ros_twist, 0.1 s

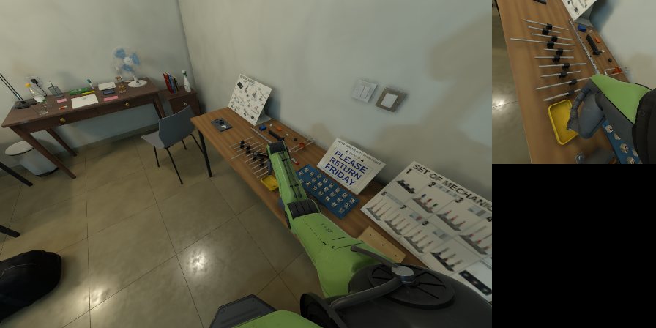R 644 -312 88, -17 10 -98, 84 -51 -20, 0, tips 18 37 106, 19 51 108, 6 45 63, -10 43 56. Base. Head -17 45. Camera 128 -24 737, 67 -20 -71, -29 -96 0

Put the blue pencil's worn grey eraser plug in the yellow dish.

twist: {linear: {x: 0.003, y: -0.002, z: -0.099}, angular: {x: -0.01, y: -0.02, z: 0.04}}
gripper: {position: 0.000}
thumb: {thumb_x: 0.000, thumb_y: 0.000, thumb_z: 0.000}
index: {index_x: 0.000, index_y: 0.000, index_z: 0.000}
middle: {middle_x: 0.000, middle_y: 0.000, middle_z: 0.000}
ring: {ring_x: 0.000, ring_y: 0.000, ring_z: 0.000}
cmd_vel: {linear: {x: 0.000, y: 0.000}, angular: {z: 0.00}}
head: {pan: 0.00, tilt: 0.00}
